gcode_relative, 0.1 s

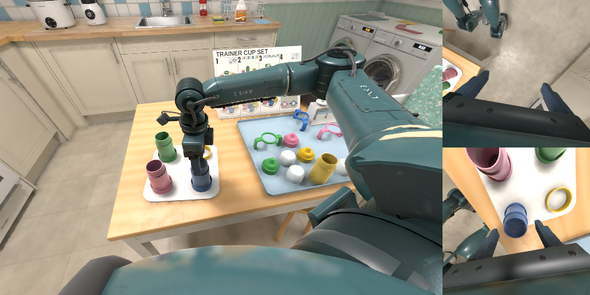R 427 -170 122, -1 0 -100, 83 -56 -1, 76. L 262 361 372, 0 0 -100, 0 100 0, 110. Base. Head -32 45. Camera 99 -43 524, 60 -37 -71, -53 -85 0

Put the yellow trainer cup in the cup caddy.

T1 G91 G1 X-7.7 Y-13.5 Z17.0 A0.0 B-0.1 C-1.9 S75.8
